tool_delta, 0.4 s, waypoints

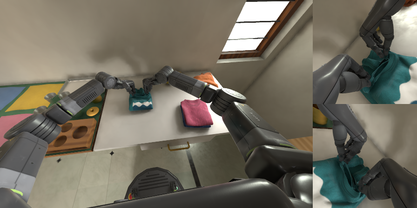R -64 497 522, -16 99 -3, -66 -9 75, 0, tips 15 40 125, 22 51 126, 2 49 125, -13 47 122, -27 49 109. L -155 499 504, 16 99 2, -42 9 -90, 0, tips 16 -43 126, 23 -54 127, 3 -51 127, -13 -47 122, -28 -49 109. Base. Head -8 48. Camera 1380, 0 77 64, 100 -1 0

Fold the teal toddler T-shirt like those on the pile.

R487519504t506543473i497474486m504488493r500500500l500501500 L486481503500500500501t506453472i495530486m502516492r500499500l500500500 B500500500
